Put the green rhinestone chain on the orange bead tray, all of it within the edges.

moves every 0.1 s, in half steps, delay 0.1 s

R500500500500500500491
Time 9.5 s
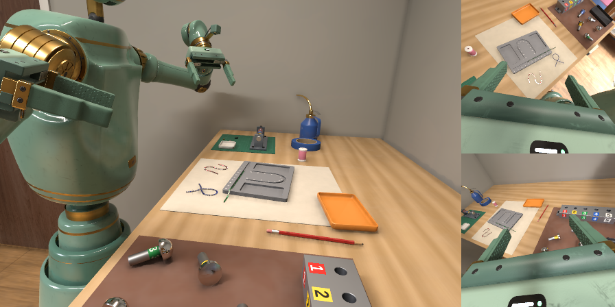C517 R464513339588536532533502406110e381553345 L490512472536567435414497449110e468517567

R507508516497498505500
R519520542492492514484
R534534567487486520500
R542546584484482526486
R544552593482480526500
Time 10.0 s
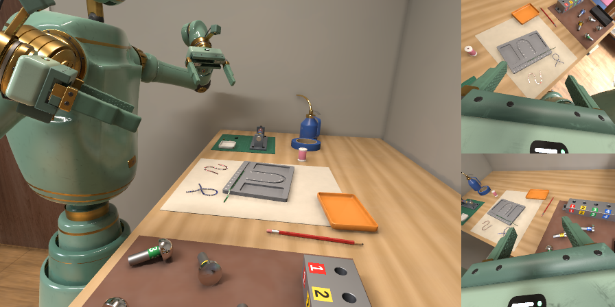C517 R469518349581547535540500408073e381550342 L490512472536567435414497449110e468517567

R543552594482478526485
R542554592483476525500
R544556593485472524486
R542556592486470522500
R541558591487466518491e590422452
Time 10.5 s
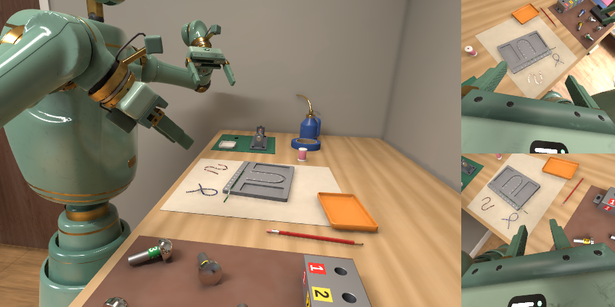C517 R482533373558570542559499419043e392537328 L490512472536567435414497449110e468517567

R533554576493470512500
R526544561496474507500e562426475
R522536549500478504500e554438484
R521536546501480503500e556488501 L497498501
R528548557503472499500e565556524
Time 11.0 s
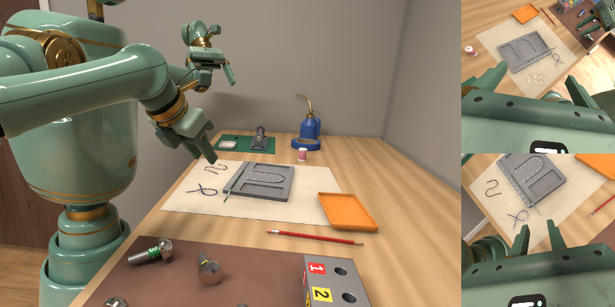C517 R490546390540578549577501436034e412517319 L490512472536567435414497449110e468517567

R536564571505464496500
R535570573508464495500
R529566564509468494500
R518554546509476494500
R513542529506482494500
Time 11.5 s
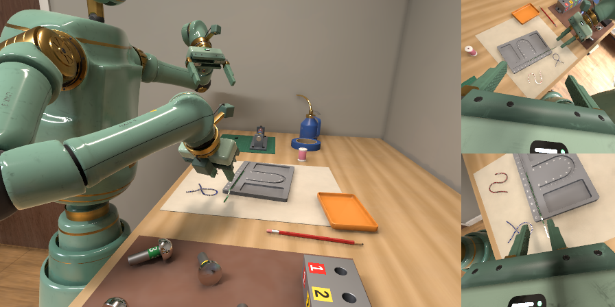C517 R499564407525573563593501462034e429537330 L490512472536567435414497449110e468517567

R507524516
hold
hold
hold
hold
R500500500500500500497
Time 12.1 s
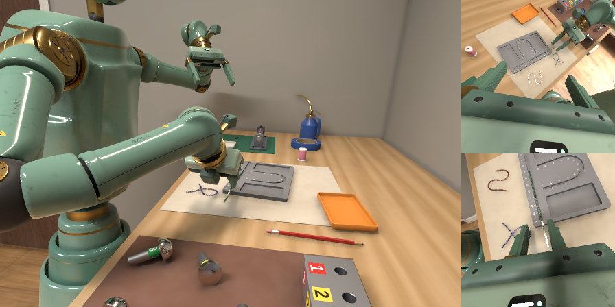C517 R500567409523572565594500466034e430539331 L490512472536567435414497449110e468517567

R503502499500498500500
R505504499503496499497
R505506499503494499500
R505508499500494500497
R505508499
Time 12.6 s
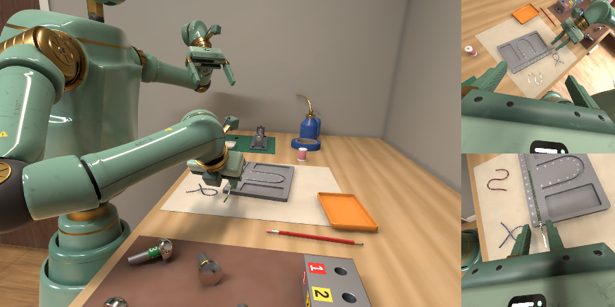C517 R501568409522571567595500469026e431540332 L490512472536567435414497449110e468517567

R505508499500496500497
R504508498500494500500
R501508498500494500497
R500510500
R499512502500500500497
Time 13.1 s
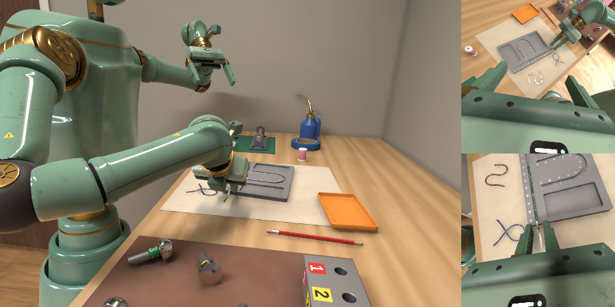C517 R502571409518572567596500473020e432541333 L490512472536567435414497449110e468517567

R500512500
R498510499500500500497
R498510499
R500512500
R500512500
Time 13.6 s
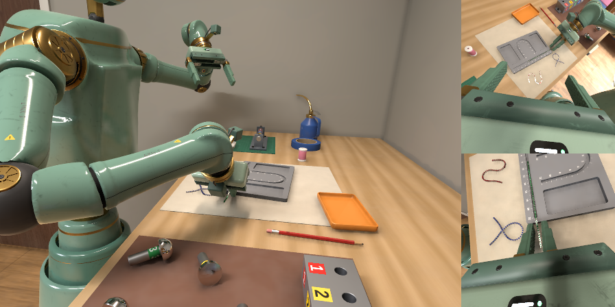C517 R502574409518572567596501473014e431541333 L490512472536567435414497449110e468517567

R500500500
hold
hold
hold
hold
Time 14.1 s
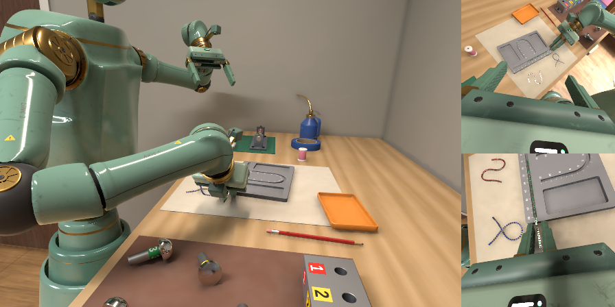C517 R502574409518572567596500474014e431542333 L490512472536567435414497449110e468517567

hold
R500500500500500500497
hold
R500500500500500500497
hold
R499500502500500500497
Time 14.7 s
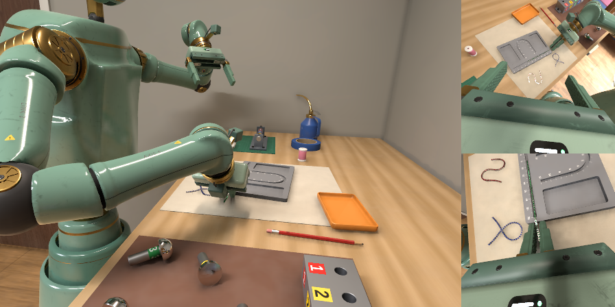C517 R502574408518572567596500474008e431542333 L490512472536567435414497449110e468517567

hold
R499494502
R499480502
R501464505
R502450515
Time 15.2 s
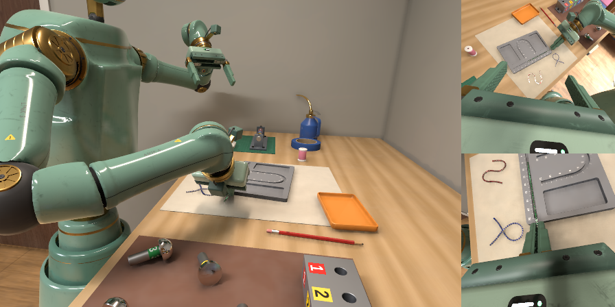C517 R502572409518572567596500474002e432541333 L490512472536567435414497449110e468517567

R504450521
R503468514
hold
hold
hold
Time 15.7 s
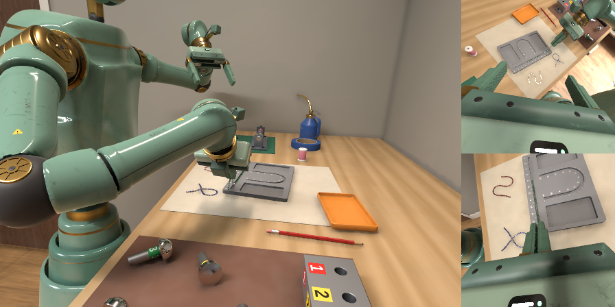C517 R503563412518572567596501473002e436539333 L490512472536567435414497449110e468517567

hold
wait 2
R499498502
R500490504
R501480510498502499500
R503466518498506499500
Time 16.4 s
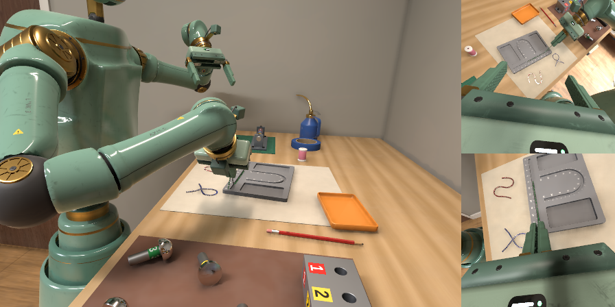C517 R504561413519572567596500473002e437539334 L490512472536567435414497449110e468517567

R506452525498510499500
R508436533497514501500
R511422540497516501500
R513410543497518501500
R515406544497520501500
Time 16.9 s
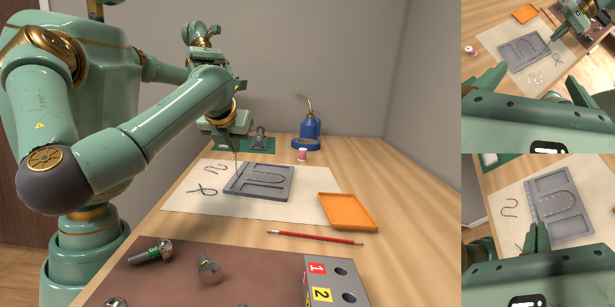C517 R506546421526573563593500462002e445536337 L490512472536567435414497449110e468517567

R523410535497522501500e571466541
R531422522497522501500
R543436503497522501500
R552452485497522501500
R562468463498522503500
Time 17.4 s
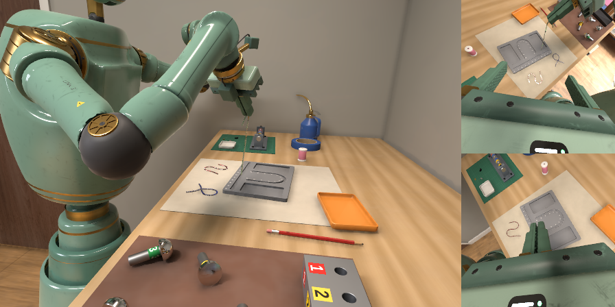C517 R515526426537575555583499444002e462527345 L490512472536567435414497449110e468517567

R572482448499522502500
R581494432497522501500
R586502421497522501500
R588506418497522501500
R588506418497522501500
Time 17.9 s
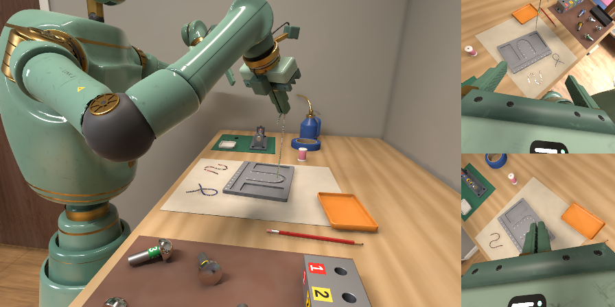C517 R535523409545577546571501429002e464520344 L490512472536567435414497449110e468517567

R588506418497524501500
R586504421497522501500e517486515
R581504425497520501500
R574504433497520501500
R560504443497518501500
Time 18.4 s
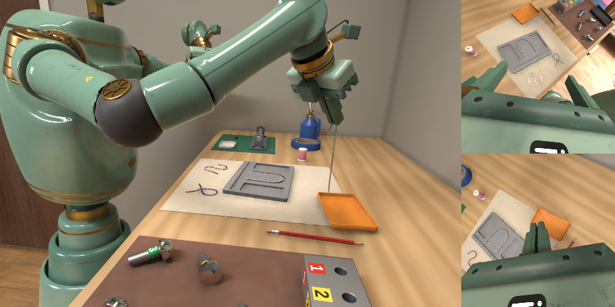C517 R556525388551579535556501417002e468516346 L490512472536567435414497449110e468517567

R546502455497512501500
R533502466498508499500
R522502479498506499500
R511500490
hold
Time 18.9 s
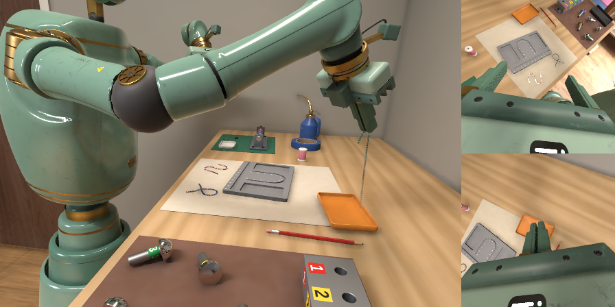C517 R566525379553580529548500412002e472511351 L490512472536567435414497449110e468517567

hold
hold
hold
hold
hold
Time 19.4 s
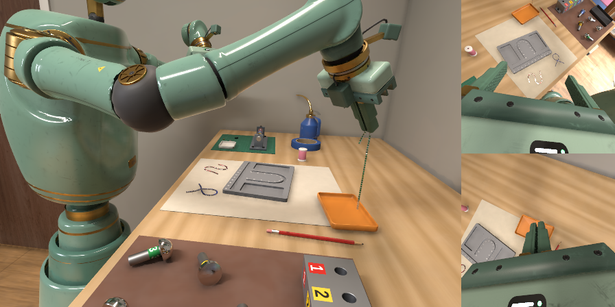C517 R566525379553579529548500412002e472511351 L490512472536567435414497449110e468517567

hold
hold
hold
hold
hold
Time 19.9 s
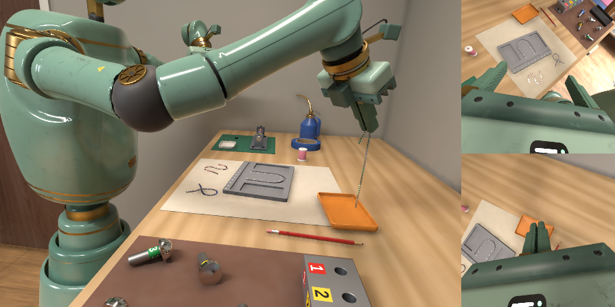C517 R566525379553579529548500412002e472511351 L490512472536567435414497449110e468517567

hold
hold
hold
hold
hold
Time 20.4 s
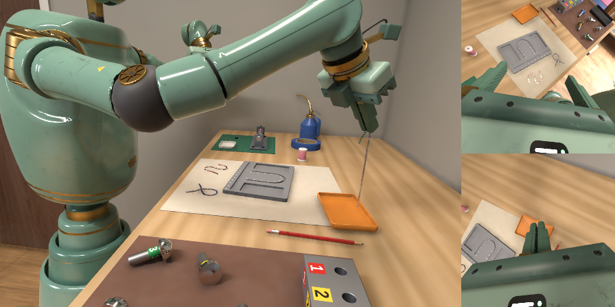C517 R566525379553579529548500412002e472511351 L490512472536567435414497449110e468517567

hold
hold
hold
hold
hold
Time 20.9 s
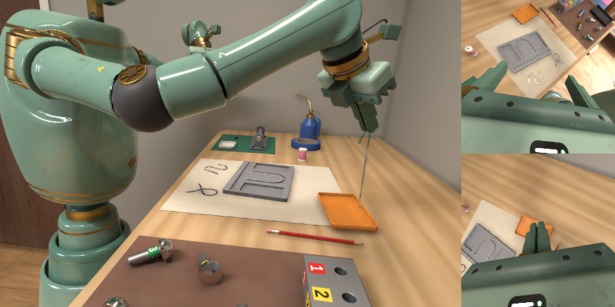C517 R566525379553579529548500412002e472511351 L490512472536567435414497449110e468517567

hold
hold
hold
hold
hold
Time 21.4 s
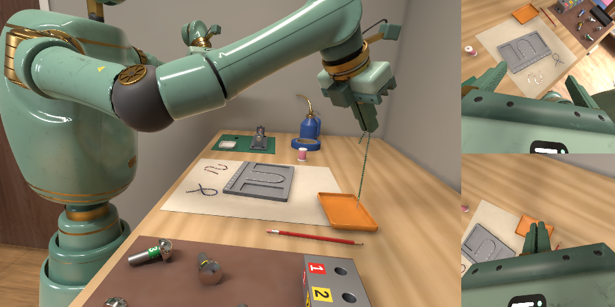C517 R566525379553579529548500412002e472511351 L490512472536567435414497449110e468517567

hold
hold
hold
hold
hold
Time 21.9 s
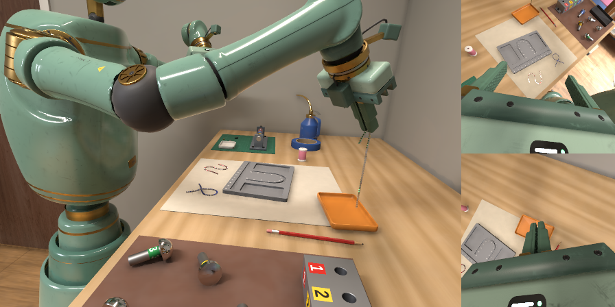C517 R566525379553579529548500412002e472511351 L490512472536567435414497449110e468517567

hold
hold
hold
hold
hold
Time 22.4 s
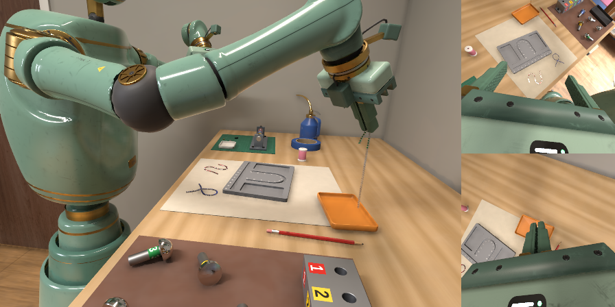C517 R566525379553579529548500412002e472511351 L490512472536567435414497449110e468517567

hold
hold
hold
R499502502
R503514511
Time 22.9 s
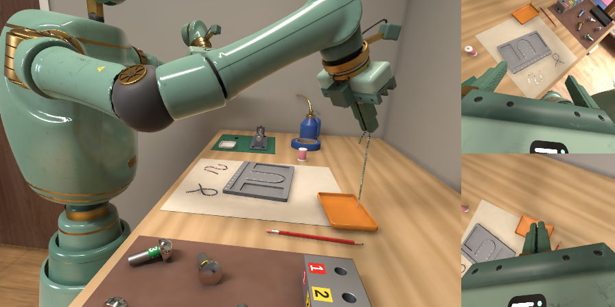C517 R566525379553579529548500412002e472511351 L490512472536567435414497449110e468517567

R505528522
R508540533
R509546538
R508550540
R508552540
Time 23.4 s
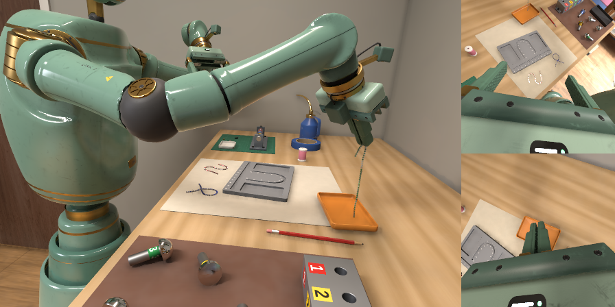C517 R569536387553580529548500412002e473517355 L490512472536567435414497449110e468517567

R506554541
R500552542
R493552542e496540518
R484550537
R477552514
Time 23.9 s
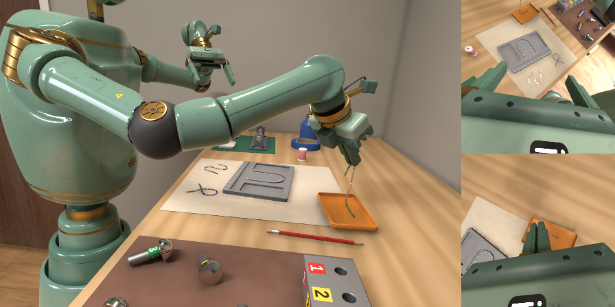C517 R569549397553580529548500412002e473524359 L490512472536567435414497449110e468517567

R475552492
R479552473
R490550463
R502552459
R510550461
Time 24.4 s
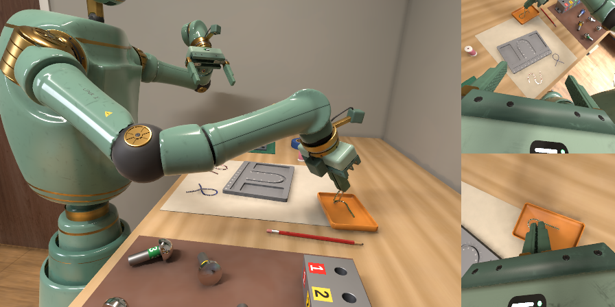C517 R565563392553579529548500412002e468532356 L490512472536567435414497449110e468517567

R513544468500502500500
R513536475
R508520486
hold
R498498499
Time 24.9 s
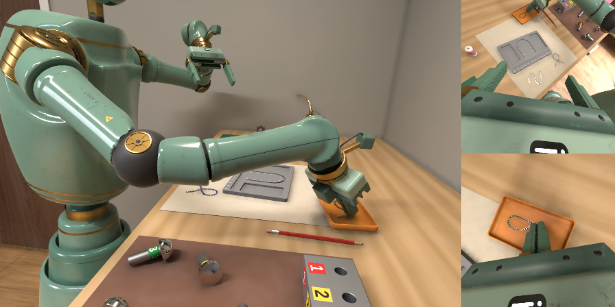C517 R567572386553580529548500412002e467535357 L491512472536567435414497449110e468517567

hold
hold
hold
R500498500500500500514
hold
hold
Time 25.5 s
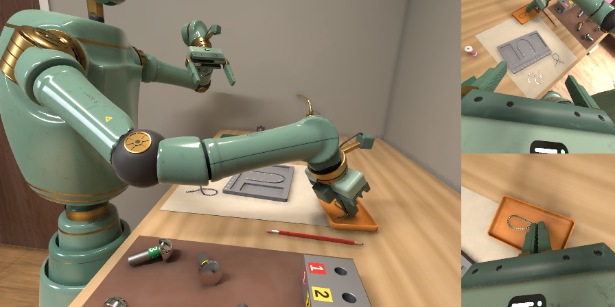C517 R567572386553580529547500412016e467535357 L490512472536567435414497449110e468517567

hold
R497490501500500500504
R496470500
R488444500500500500530
R474418500
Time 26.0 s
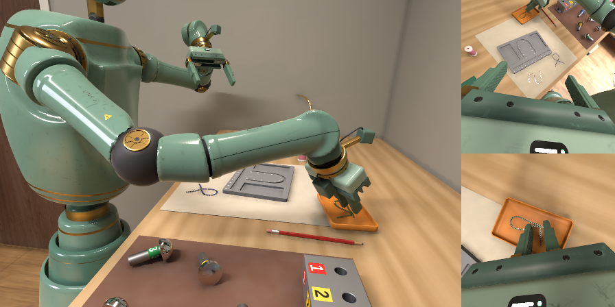C517 R566566386553580528547500412050e467533355 L491512472536567435414497449110e468517567

R456406503500498500540e485478460
R440406503
R430416504500500500530
R425428504
R432448503
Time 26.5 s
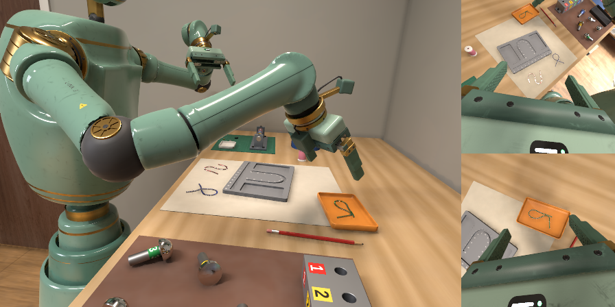C517 R553546387554579528547499412110e462528345 L490512472536567435414497449110e468517567

R449466504
R467482504
hold
hold
hold
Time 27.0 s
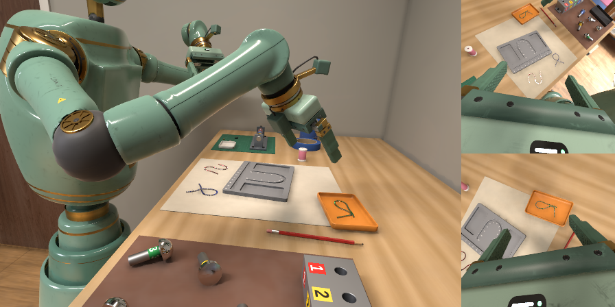C517 R544539387554579528547499412110e457525339 L490512472536567435414497449110e468517567

hold
hold
hold
hold
hold
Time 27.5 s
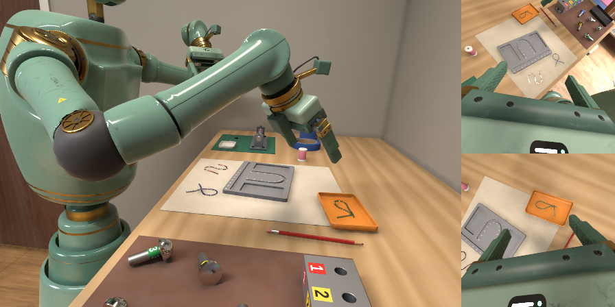C517 R544539387554579529547500412110e457525339 L490512472536567435414497449110e468517567

hold
hold
